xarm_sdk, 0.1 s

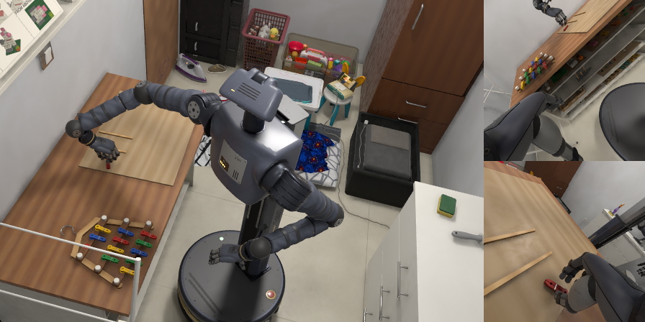R 314 -561 48, 1 0 -100, -88 47 -1, 24, tips 15 28 124, 21 66 125, 4 66 125, -12 48 117, -21 39 60. L 199 137 35, 0 0 -100, -50 86 0, 96, tips 15 12 123, 21 -106 124, 4 -106 125, -13 -107 122, -28 -104 102. Base. Camera 870 747 1622, -49 -46 -74, -77 63 11
right.set_servo_cartesian([314.4, -561.4, 48.1, -179.6, 0.3, -118.2])
right.set_gripper_position(208)
right.move_thumb(15.5, 27.8, 124.2)
right.move_index(20.7, 66.2, 125.5)
right.move_middle(3.9, 66.4, 125.1)
right.move_ring(-12.0, 48.3, 116.9)
right.move_little(-21.2, 39.1, 59.7)
left.set_servo_cartesian([198.8, 137.2, 35.2, 180.0, -0.1, -149.8])
left.set_gripper_position(850)
left.move_thumb(15.1, 12.0, 123.1)
left.move_index(21.1, -105.7, 124.2)
left.move_middle(4.0, -106.2, 125.3)
left.move_ring(-12.5, -106.9, 121.5)
left.move_little(-28.1, -104.4, 102.2)
base.move(0.0, 0.0, 0.0)

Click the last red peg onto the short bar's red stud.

right.set_servo_cartesian([314.3, -560.4, 41.9, -179.6, 0.6, -118.5])
right.set_gripper_position(207)
right.move_thumb(15.4, 27.9, 124.2)
right.move_index(20.7, 66.1, 125.5)
right.move_middle(3.8, 66.5, 124.7)
right.move_ring(-11.9, 48.6, 116.8)
right.move_little(-21.1, 39.0, 60.0)
left.set_servo_cartesian([198.9, 137.3, 35.0, 180.0, -0.1, -149.8])
